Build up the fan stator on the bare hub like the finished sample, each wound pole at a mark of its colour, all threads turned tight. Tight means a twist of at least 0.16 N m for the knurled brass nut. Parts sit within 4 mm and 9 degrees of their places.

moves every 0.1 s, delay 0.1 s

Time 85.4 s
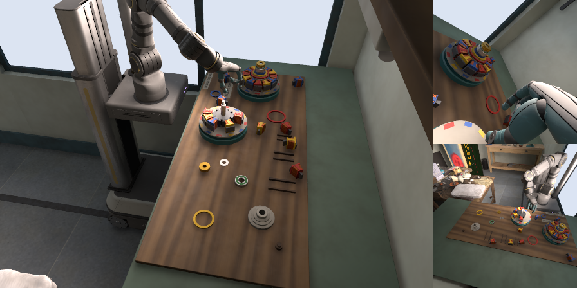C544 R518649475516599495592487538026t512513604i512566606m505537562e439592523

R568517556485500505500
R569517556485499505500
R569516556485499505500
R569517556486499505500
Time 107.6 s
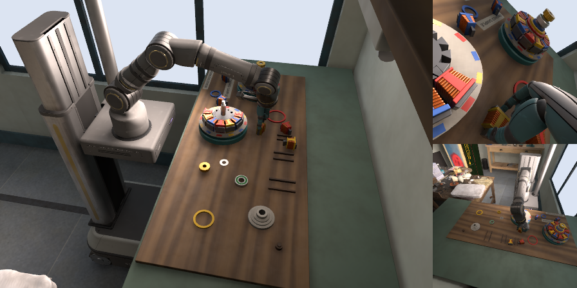C544 R540675458491597476533526591019t513517605i513559606m506537562e464609462

Rt502518495i502483495
Rt501519495i502483495m500500497
R500499499t501518496
R500488499m500500497
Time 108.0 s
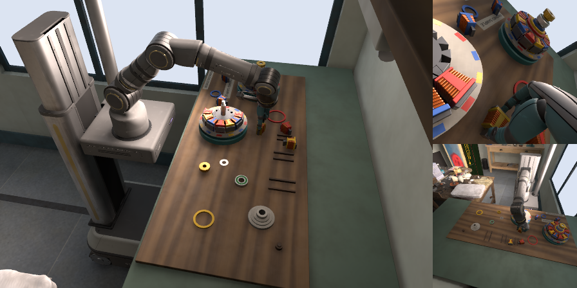C544 R540675458491597476533526591017t513518604i512558605m506537558e464609462

R499473500
R493452503500497500500
R483439508501491500500m500500498
R464440515501481500500
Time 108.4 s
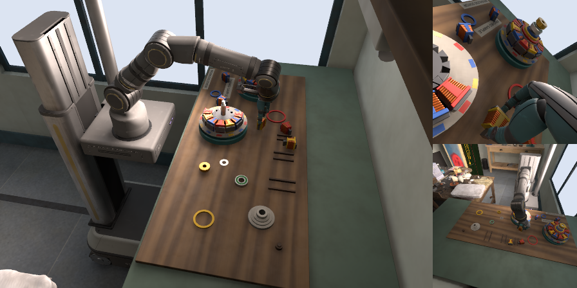C544 R539667458491597476532526591017t513518605i512558605m506537556e463608462

R446451523501472500500
R432464529501464500500m500501498
R426473532501461500500
R430485530500463501500
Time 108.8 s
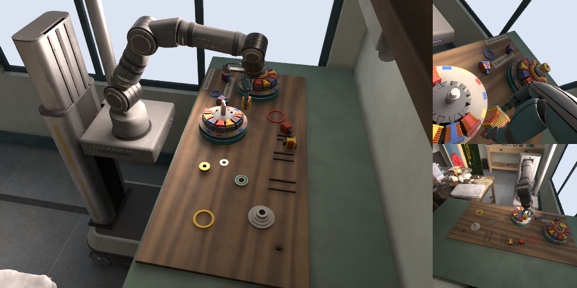C544 R523651465500597475504525597017t513518605i512558605m506537554e451600466

R439496526499468501500
R455511519499476501500
R471521512499484501500
R485528506
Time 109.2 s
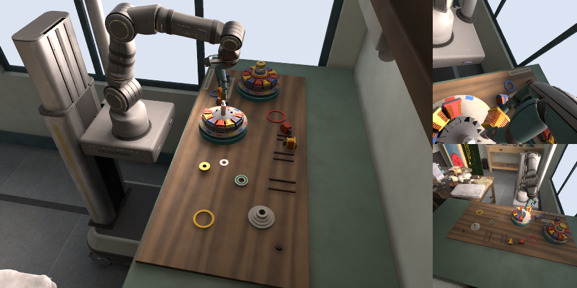C544 R505650473508597475472526592017t513518605i512558605m506538553e436593473

R494527502
R498520501
hold
hold
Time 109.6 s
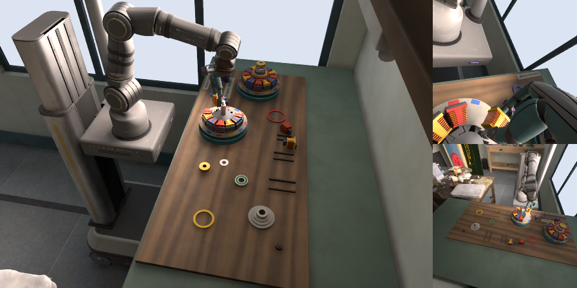C544 R503658474509597475468526591017t513518605i512558605m506538553e434593474

hold
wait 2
R500500500501499501500
R500501500501498502500
R501503500
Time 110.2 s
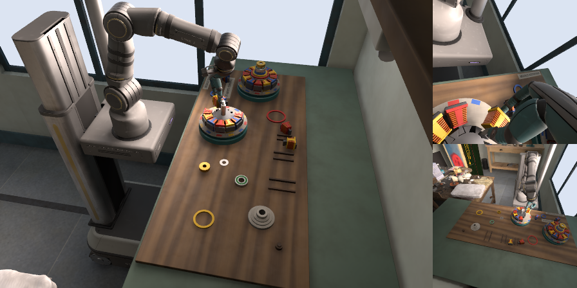C544 R503659474508597476467526591017t513518605i512558605m506538553e434593474

R501505500
R501506500
R500507499
R500507499
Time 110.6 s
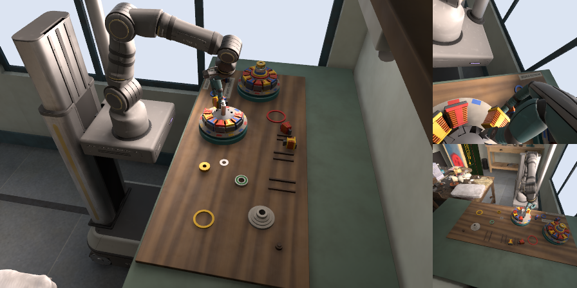C544 R503660475507597476466525591017t513518605i512558605m506538553e436593473

R500507499
R500507500
R500507500
R500507500
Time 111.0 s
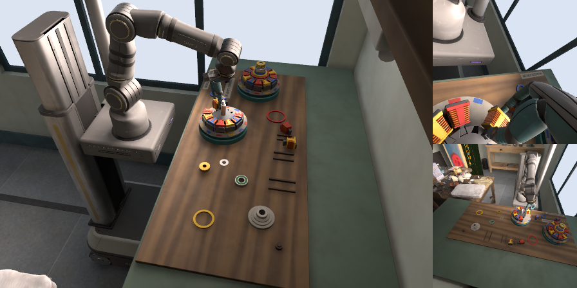C544 R503663474507597476466525591017t513518605i512558605m506538553e436593473

R500506499
R500504499
hold
hold
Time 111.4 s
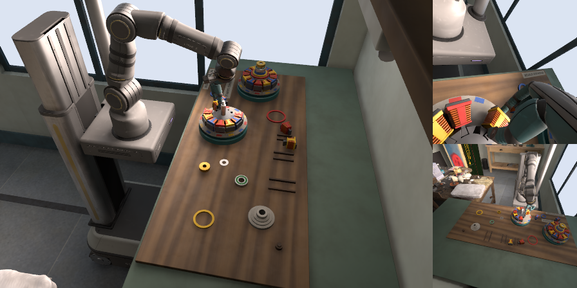C544 R503665474507597476466525591017t513518605i512558605m506538553e436593473

hold
R500501500t500513497i502487497
Rt500505499i501496499
Rt500499500i500501500
R501498500t500499500i500501500
R501487501500499500500t500498500i500501500
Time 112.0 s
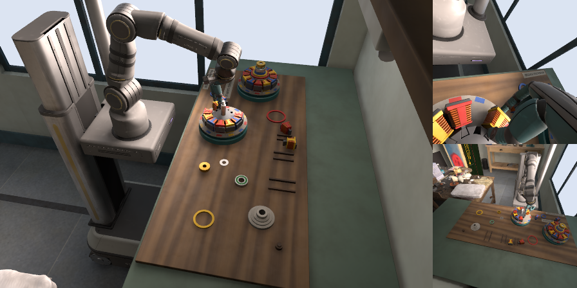C544 R503665475507597476466525591019t513517605i512560606m506538553e437593473

R501477505499496501500t500499500i500499500
R503479520497484503500t500496500i500503500
R506490538495472506500t500496500i500506500m500499504
R508506552493462508500t500497500m500500505
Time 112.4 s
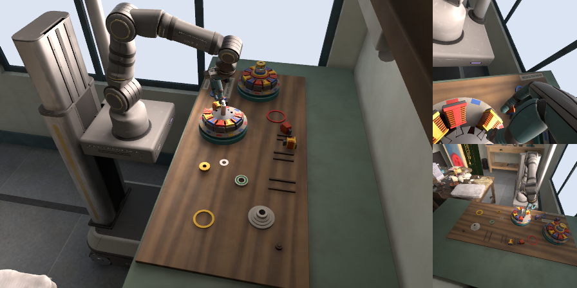C544 R503660476508597476462525589021t513515605i512560606m506538553e436593473

R509516556493460508500t500499500m500500505
R507520546494467507500m500500505
R504520531496477505500
R502514516m499499503
